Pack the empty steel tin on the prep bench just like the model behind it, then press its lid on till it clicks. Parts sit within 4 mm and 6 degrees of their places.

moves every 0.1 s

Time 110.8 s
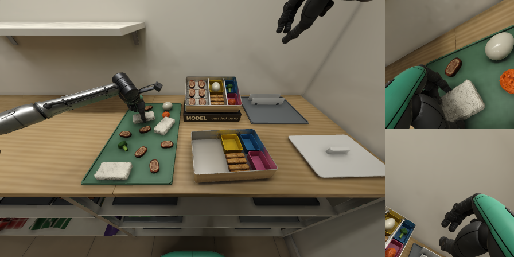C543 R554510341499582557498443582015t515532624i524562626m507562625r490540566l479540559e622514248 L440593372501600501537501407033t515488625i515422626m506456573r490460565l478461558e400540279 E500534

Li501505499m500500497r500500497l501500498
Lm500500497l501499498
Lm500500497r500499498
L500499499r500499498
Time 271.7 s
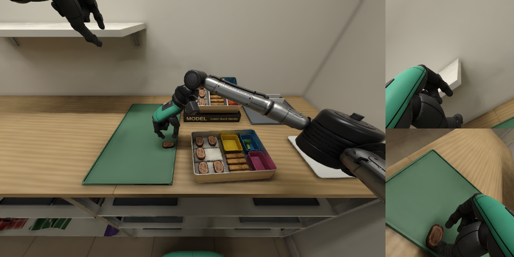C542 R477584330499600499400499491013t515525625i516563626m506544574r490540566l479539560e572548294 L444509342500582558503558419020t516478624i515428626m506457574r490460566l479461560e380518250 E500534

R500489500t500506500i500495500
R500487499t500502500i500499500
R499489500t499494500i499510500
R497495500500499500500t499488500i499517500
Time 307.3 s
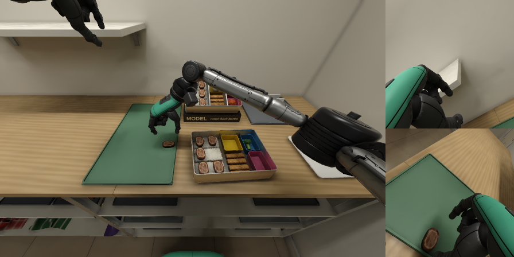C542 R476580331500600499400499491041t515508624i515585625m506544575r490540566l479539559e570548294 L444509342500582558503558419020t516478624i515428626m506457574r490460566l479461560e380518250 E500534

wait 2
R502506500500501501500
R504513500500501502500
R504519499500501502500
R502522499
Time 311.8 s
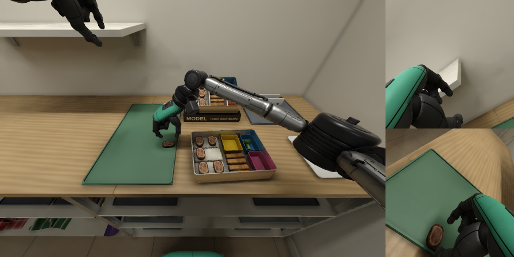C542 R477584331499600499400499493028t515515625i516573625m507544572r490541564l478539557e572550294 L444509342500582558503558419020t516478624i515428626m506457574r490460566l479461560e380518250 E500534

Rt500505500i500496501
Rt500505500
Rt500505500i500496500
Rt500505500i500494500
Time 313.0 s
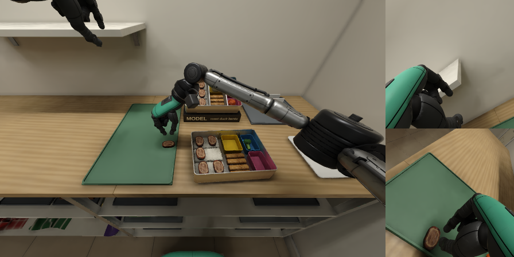C542 R477580331499600499400499493005t515531625i516557626m507544574r490540566l479539559e571549294 L444509342500582558503558419020t516478624i515428626m506457574r490460566l479461560e380518250 E500534

R497496500500498500500t500487500i499522500
R497500501500498500500t500483500i499521500
R499500501t500483500i500518500
Ri500510499
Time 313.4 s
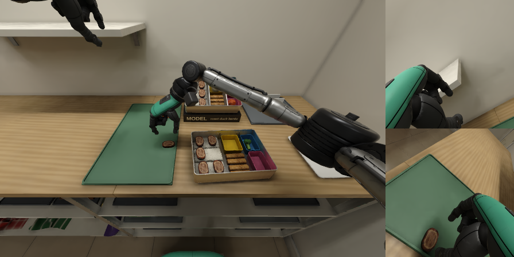C542 R476580331499600499400499491036t515512625i515582626m507544574r490540566l479539559e570548294 L444509342500582558503558419020t516478624i515428626m506457574r490460566l479461560e380518250 E500534

hold
hold
hold
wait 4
R502506499500500501500
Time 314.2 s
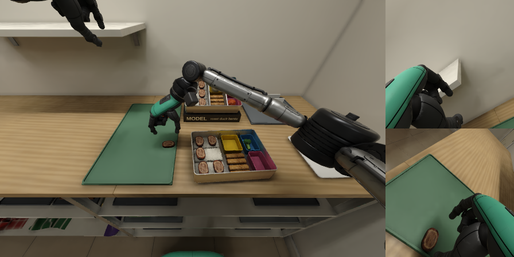C542 R476580331499600499400499491042t515508625i515585625m507544574r490540566l479539559e570548294 L444509342500582558503558419020t516478624i515428626m506457574r490460566l479461560e380518250 E500534

R504512499
R504519499500501501500
R502522499
R500525499
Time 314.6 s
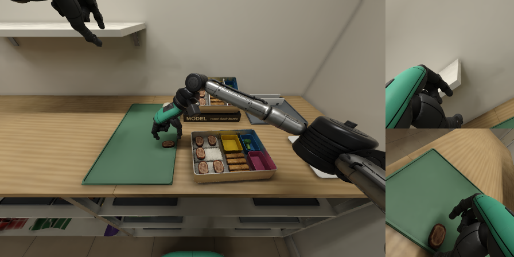C542 R477588331498600499400498491042t515508625i515585625m507544574r490540566l479539559e572552293 L444509342500582558503558419020t516478624i515428626m506457574r490460566l479461560e380518250 E500534

R500524500
R500519500
R500513499
hold
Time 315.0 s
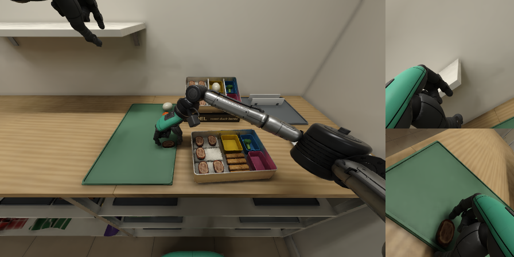C542 R477595331498600499400498491042t515508625i515585625m507544574r490540566l479539559e572556292 L444509342500582558503558419020t516478624i515428626m506457574r490460566l479461560e380518249 E500534

R500502500
R500500500
hold
Rt500501500i500497500
Rt500504500i500495500
hold
Ri500495500
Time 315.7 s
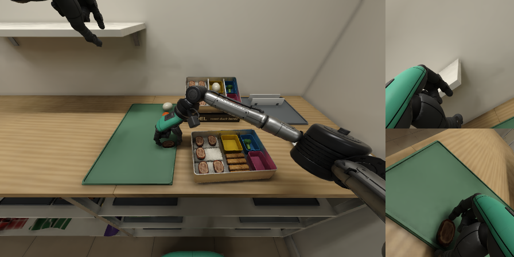C542 R477595331498600499400498492036t515512625i515581625m507544574r490540566l479539559e572556292 L444509342500582558503558419020t516478624i515428626m506457574r490460566l479461560e380518250 E500534

Rt500503500i500495500
Ri500495500
Rt500503500i500495500
Rt500499500i500495500
Rt500501500i500497500m500500499r500500499
Ri501498500m500500498r500501498l500500499
Ri501497500
Rt501502500m500499498r500501498l500500498
hold
Rm500500499
Rt500501500
R501499500
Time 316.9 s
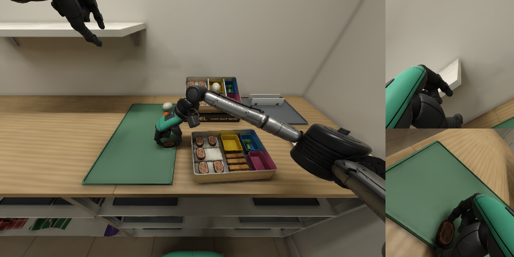C542 R477595331498600499400497492033t515513625i515579626m507544571r491541564l479540557e572556292 L444509342500582558503558419020t516478624i515428626m506457574r490460566l479461560e380518250 E500534

R501494500
R500488500t500502500e500491503
R500479500500500499500
R500473500t500502500i500497500
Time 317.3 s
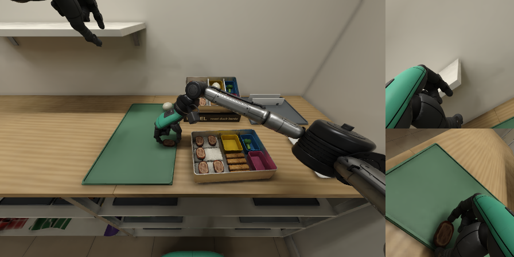C543 R477591331498600499400498492031t515514625i515577626m507544571r491541564l479540557e572553293 L444509342500582558503558419020t516478624i515428626m506457574r490460566l479461560e380518250 E500534

R499476500t500502500i500497500
R499488499t500502500
Rt500503500i500497500m500500503r500499502l500500502
Rt500505500i500495500
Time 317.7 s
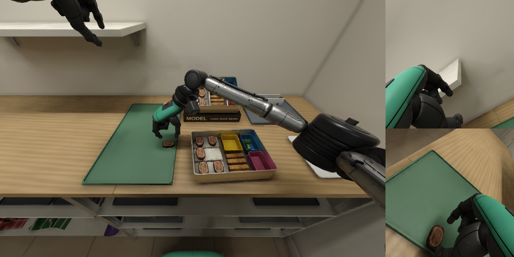C542 R477584331499600499400499492027t515516625i515574626m507544572r491541564l479539558e572551294 L444509342500582558503558419020t516478624i515428626m506457574r490460566l479461560e380518250 E500534

Rt500505500i500495500
Rt500506500i500495500
Rt500506500i500494500
Rt500506500i500495500
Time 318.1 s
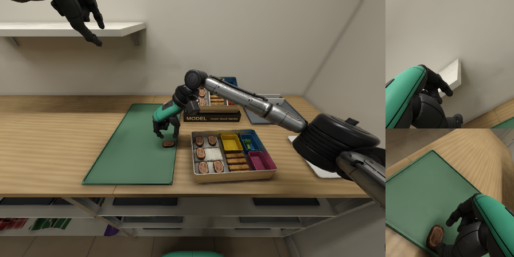C543 R477584331499600499400499492018t516523625i515567626m507544574r491540566l479540559e572551294 L444509342500582558503558419020t516478624i515428626m506457574r490460566l479461560e380518250 E500534

Rt499506500i500494500
R500498500t499506500i500494500
R500495500t499506500i500494500
R500491499t500506500i501494500
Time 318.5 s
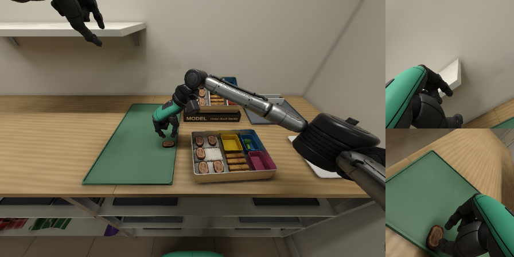C543 R477584331499600499400499491007t515530625i516560626m507544574r491540566l479540559e571550294 L444509342500582558503558419020t516478624i515428626m506457574r490460566l479461560e380518250 E500534

R500487499t500506500i501494500
R499487500500500499500t500497499i499506499
R498492501500499499500t500490499i499513499
R497498501500498500500t500484500i499519500
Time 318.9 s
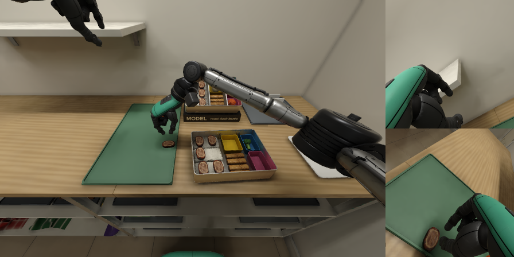C542 R476579331499600499400499491008t515530624i515562625m507544574r491540566l479540559e570548294 L444509342500582558503558419020t516478624i515428626m506457574r490460566l479461560e380518250 E500534

R498500501500498500500t500482500i499519500
Rt500483500i500517500
hold
hold
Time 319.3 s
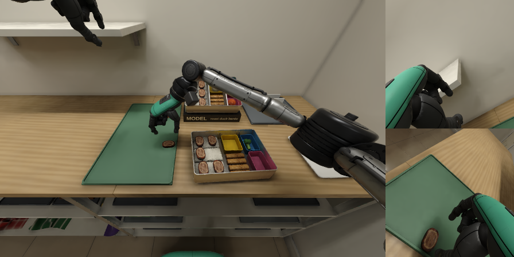C543 R476579331499600499401499489038t515510624i515584625m507544574r491540566l479540559e569548294 L444509342500582558503558419020t516478624i515428626m506457574r490460566l479461560e380518250 E500534

hold
hold
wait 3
R503506500500501501500
R505513500500501502500
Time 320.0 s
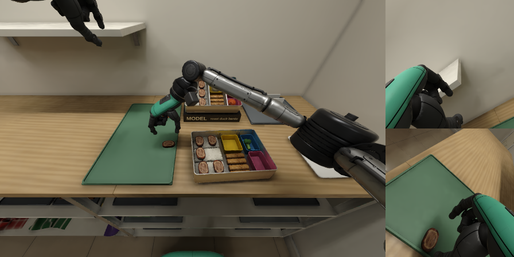C542 R476580331499600499401499490041t515508624i515585625m507544574r491540566l479540559e570549294 L444509342500582558503558419020t516478624i515428626m506457574r490460566l479461560e380518250 E500534

R504519499
R502522499
R500524499
R500524500
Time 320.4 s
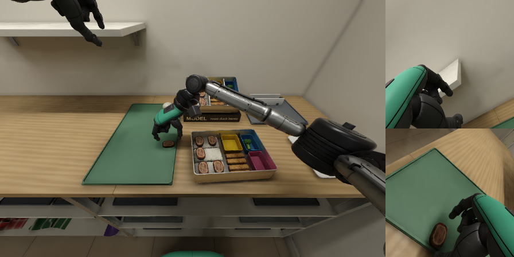C543 R477589331498600499401498490041t515508624i515585625m507544574r491540566l479540559e572554293 L444509342500582558503558419020t516478624i515428626m506457574r490460566l479461560e380518250 E500534

R500519500
R500513500
R500506500
hold
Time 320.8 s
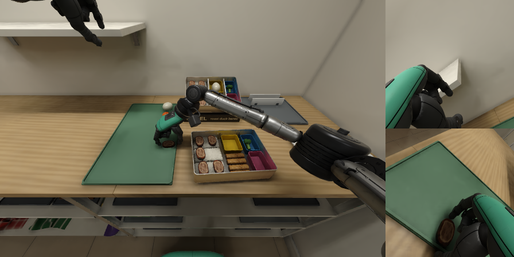C543 R477595331498600499401497490041t515508624i515585625m507544574r491540566l479540559e572557292 L444509342500582558503558419020t516478624i515428626m506457574r490460566l479461560e380518250 E500534

hold
Rt500504500i500497500
Rt500507500i500494500
hold
Rt500504500i500495500
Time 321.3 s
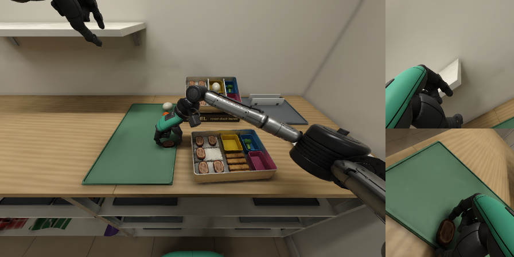C543 R477595331497600499401497490034t515514624i515581625m507544574r491540566l479540559e572557292 L444509342500582558503558419020t516478624i515428626m506457574r490460566l479461560e380518250 E500534

Rt500498500i500495500
Ri500495500
Rt500501500i500498500
Rm500500498r499500499l500500499
Rt500503500i500498500
Rm500500498r500501498
Rl500500499
Rm500500499
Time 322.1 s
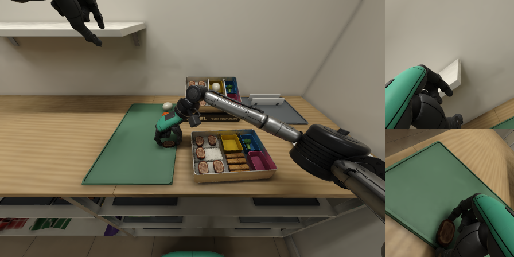C542 R477595331497600499401497490033t515514624i515580625m507544572r490541564l478540558e572557292 L444509342500582558503558419020t516478624i515428626m506457574r490460566l479461560e380518250 E500534

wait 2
R500494500
R500488500e500491503
R500479500500500499500
R500473500t500502500i500497500
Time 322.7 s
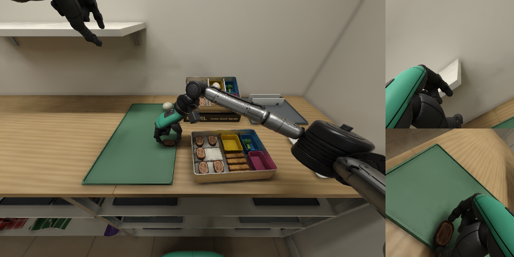C543 R477591331498600499401498490031t515515624i515578625m507544572r490541564l478540558e572554293 L444509342500582558503558419020t516478624i515428626m506457574r490460566l479461560e380518249 E500534

R499475500500500499500
Rt500502500i500498500
Rt500503500i500497500m500500503r500499502l501499502
Rt500504500i500495500
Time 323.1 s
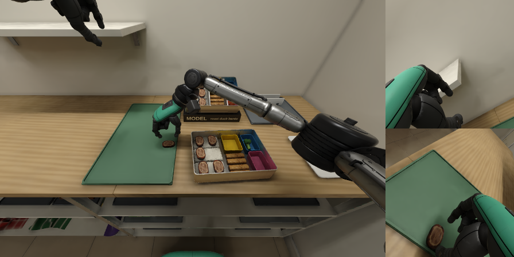C543 R477584331499600499401499490027t515517624i515575625m507544572r490541564l479539558e571551294 L444509342500582558503558419020t516478624i515428626m506457574r490460566l479461560e380518250 E500534

Rt500505500i500495500
Rt500504500i500495500
Rt500504500i500495500
Rt500504500i500495500
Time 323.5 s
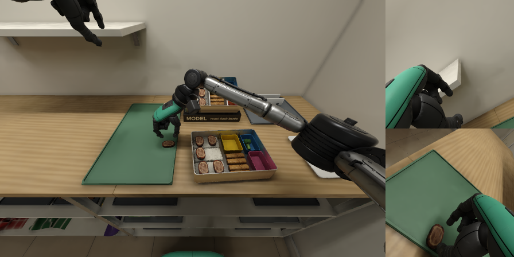C543 R477584331499600499401499490019t515522624i515569625m507544574r490540566l479539560e571551294 L444509342500582558503558419020t516478624i515428626m506457574r490460566l479461560e380518250 E500534

Rt500504500i500495500
R500497500t500505500i500495500
R500493500t500505500i500495500
R500489500t500505500i501494500
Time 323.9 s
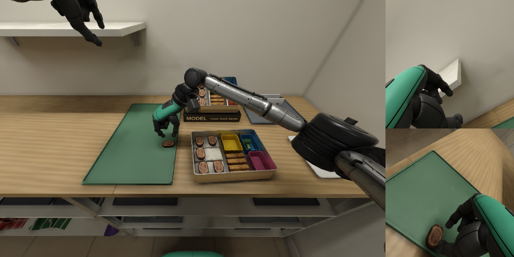C543 R477583331499600499401499490011t515527625i515563626m507544574r490540566l479539560e571550294 L444509342500582558503558419020t516478624i515428626m506457574r490460566l479461560e380518249 E500534

R500487499t500502500i501497500
R499489500500499500500t500494500i500509500
R497494500500498500500t500488500i499516500
R497499501t500483500i499520500
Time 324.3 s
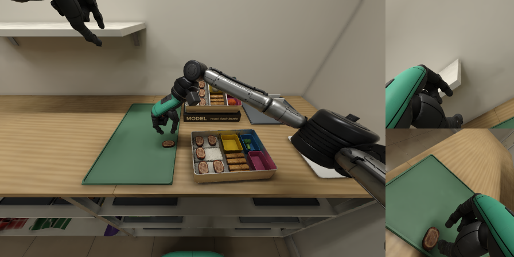C543 R476579331499600499401499489017t515524625i516568626m507544575r490540566l479539560e570549294 L444509342500582558503558419020t516478624i515428626m506457574r490460566l479461560e380518250 E500534

R498500500500499500500t500484500i500517500
hold
Ri500505500
hold
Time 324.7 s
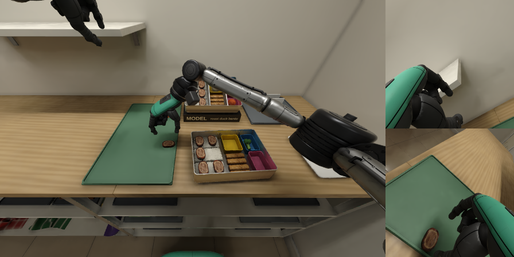C543 R476579331499600499401499488040t515509625i515585626m507544575r490540566l479539560e569549294 L444509342500582558503558419020t516478624i515428626m506457574r490460566l479461560e380518250 E500534

hold
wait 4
R502506499500501501500
R504513499
R504520499500501501500
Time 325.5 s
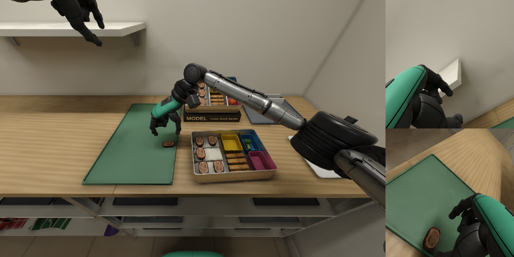C543 R477582331498600499401498489041t515508625i515585626m507544575r490540566l479539560e571550294 L444509342500582558503558419020t516478624i515428626m506457574r490460566l479461560e380518250 E500534

R502523500
R500524500
R499523500
R500518500
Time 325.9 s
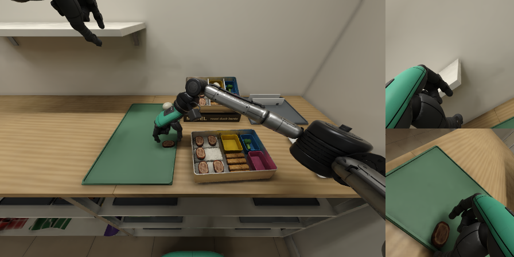C543 R477591331498600499401498489041t515508625i515585626m507544575r490540566l479539560e571555293 L444509342500582558503558419020t516478624i515428626m506457574r490460566l479461560e380518250 E500534

R500513499
R500506500
hold
hold
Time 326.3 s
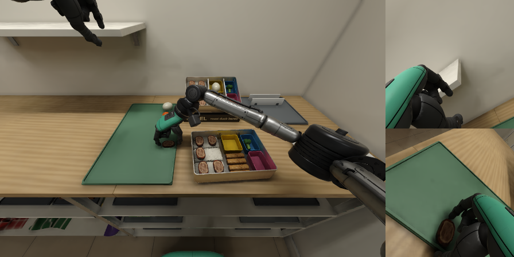C543 R477595331498600499401497489041t515508625i515585626m507544575r490540566l479539560e571557292 L444509342500582558503558419020t516478624i515428626m506457574r490460566l479461560e380518250 E500534

hold
Rt500505500i500497500
hold
Rt500505500
Rt500504500i500496500
Rt500498500
hold
Ri500496500
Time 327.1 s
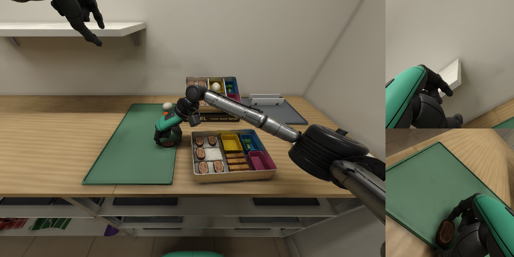C543 R477595331497600499401497489037t515511625i515582626m507544575r490540566l479539560e571557292 L444509342500582558503558419020t516478624i515428626m506457574r490460566l479461560e380518250 E500534

Ri500496500
hold
Ri500495500
hold
Ri500495500
Ri500499500
Rt500502500i500497500m500500499r500501499l500501499
R501501500t500503500m500500498
Rm500500497r500501498l500501498
Ri501496499
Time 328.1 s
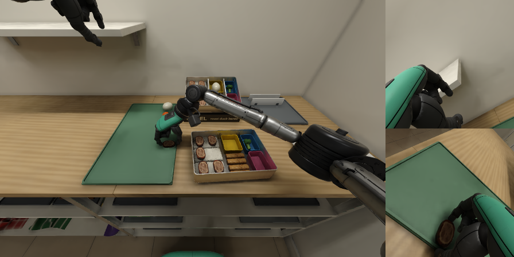C542 R477595331497600499401497489034t515513625i515579626m507544573r490541564l479540558e571557292 L444509342500582558503558419020t516478624i515428626m506457574r490460566l479461560e380518250 E500534

hold
Rt500502500
Ri500496500
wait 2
R500495500
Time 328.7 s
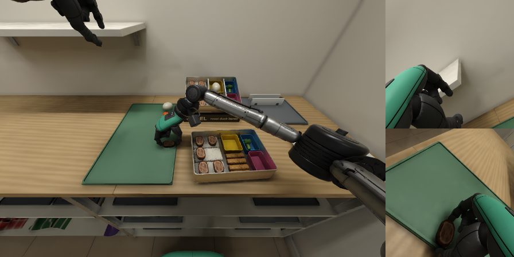C542 R477595331497600499401497489033t515513625i515579626m507544572r490541564l479540557e571557292 L444509342500582558503558419020t516478624i515428626m506457574r490460566l479461560e380518250 E500534

R500488500500500499500e500490503
R500478500500500499500
R500473500500500499500t500501500i501496500
R500476499500500499500t500502500i500497500
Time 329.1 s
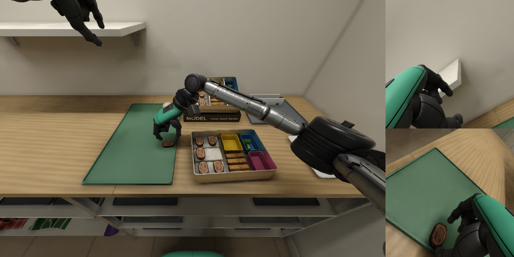C543 R477586331499600499401499489030t515515625i515574625m507544572r490541564l479540557e571552293 L444509342500582558503558419020t516478624i515428626m506457574r490460566l479461560e380518250 E500534

hold
R500496500t500503500i500497500m500500503r500499503l500499502
Rt500505500i500495500
R500500500t500505500i500495500
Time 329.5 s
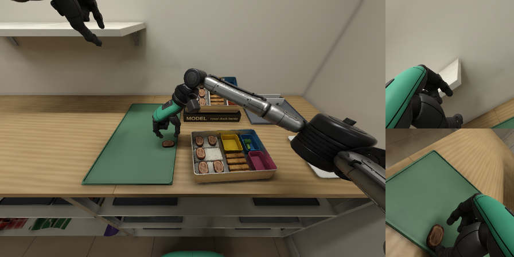C543 R477584331499600499401499489023t516519625i515570626m507544574r491540566l479539559e571551294 L444509342500582558503558419020t516478624i515428626m506457574r490460566l479461560e380518249 E500534

Rt500505500i500495500
Rt500505500i500495500
Rt499505500i500495500
Rt499505500i500494500
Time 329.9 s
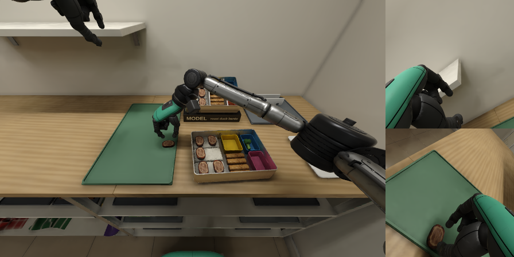C543 R477585331499600499401499489015t515524625i515564626m507544574r491540566l479539559e571551294 L444509342500582558503558419020t516478624i515428626m506457574r490460566l479461560e380518250 E500534

R500499500t499506500i500494500
R500495500t500506500i500494500
R500491500t500506500i501494500
R500488499t500506500i501494500
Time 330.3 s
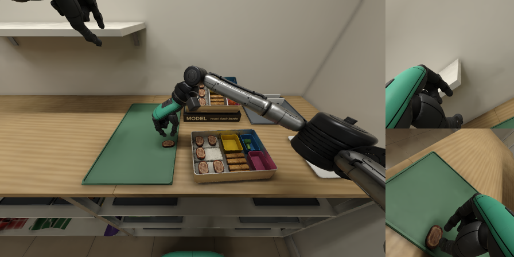C543 R477582331499600499401499489004t515531625i516557626m507544574r491540566l479539559e570550294 L444509342500582558503558419020t516478624i515428626m506457574r490460566l479461560e380518250 E500534

R500487499t500499500i499505500
R498491500t500492500i499513500
R496496501t500486500i499519500
R497500501t500483500i499520500
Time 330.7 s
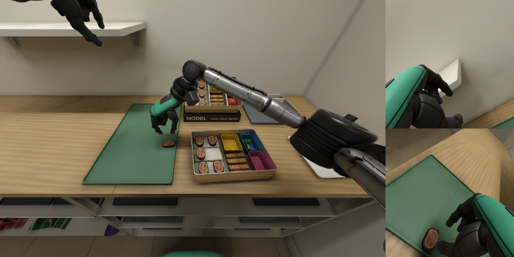C543 R476579331499600499401499489019t515523625i515571626m507544575r491540566l479539559e569549294 L444509342500582558503558419020t516478624i515428626m506457574r490460566l479461560e380518250 E500534

Rt500483499i500518499
hold
hold
hold
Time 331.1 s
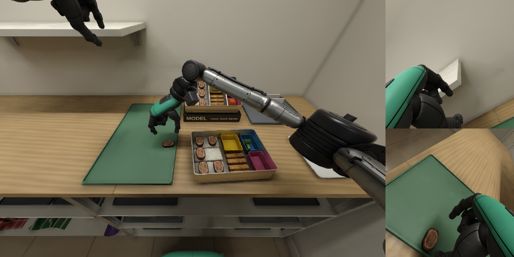C543 R476579331499600499401499489041t515509624i515585625m507544575r491540566l479539559e569549294 L444509342500582558503558419020t516478624i515428626m506457574r490460566l479461560e380518250 E500534

hold
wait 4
R502505499500500501500
R504512499500500502500
R504519500
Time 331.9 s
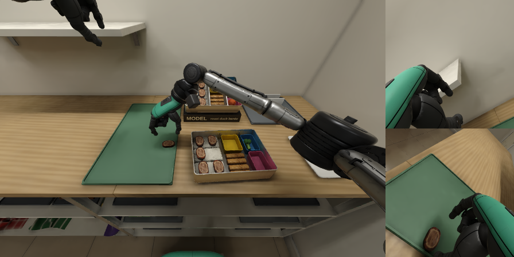C543 R477582331498600499401498489041t515508624i515585625m507544575r491540566l479539559e571550294 L444509342500582558503558419020t516478624i515428626m506457574r490460566l479461560e380518250 E500534

R502523500
R500525500
R500524500
R500518500
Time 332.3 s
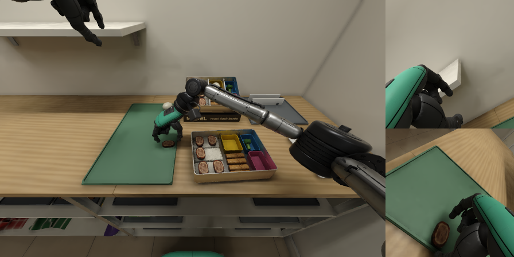C543 R477591331498600499401497489041t515508624i515585625m507544575r491540566l479539559e571555292 L444509342500582558503558419020t516478624i515428626m506457574r490460566l479461560e380518250 E500534

R500512499
R500506500
hold
hold
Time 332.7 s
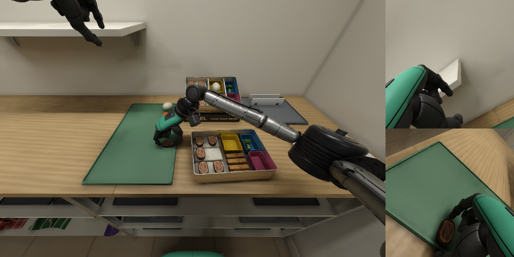C543 R477595331498600499401497489041t515508624i515585625m507544575r491540566l479539559e571557292 L444509342500582558503558419020t516478624i515428626m506457574r490460566l479461560e380518250 E500534

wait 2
R500500499
Rt500504500i500496500
R500501500t500506500i500494500
hold
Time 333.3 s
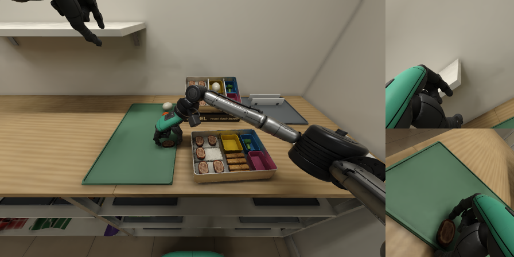C543 R477595331497600499401497489037t515511624i515583625m507544575r491540566l479539559e571557292 L444509342500582558503558419020t516478624i515428626m506457574r490460566l479461560e380518250 E500534

Rt500505500i500494500
Rt500499500
Ri500495500
Ri500495500
hold
Ri500495500
